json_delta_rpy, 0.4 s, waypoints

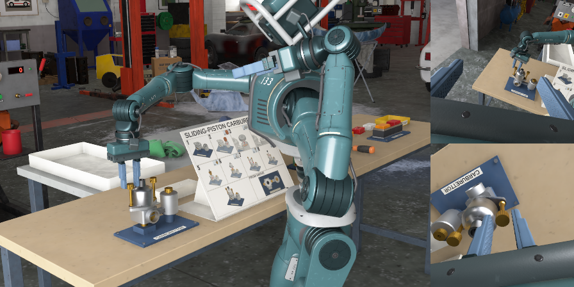R 502 -21 167, 1 1 -100, 85 52 1, 28. L 188 294 512, 84 -46 -29, -49 -87 -7, 110. Base. Camera 308 1535 659, -3 -97 -24, -100 4 -2

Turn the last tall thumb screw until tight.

{"right": {"position": {"x": 0.2, "y": 0.2, "z": -0.1}, "rotation": {"roll": -0.4, "pitch": 0.1, "yaw": 51.6}}, "left": {"position": {"x": -0.1, "y": 0.0, "z": 0.3}}, "base": {"forward": 0.0, "left": -0.6, "turn_left": 0.0}}
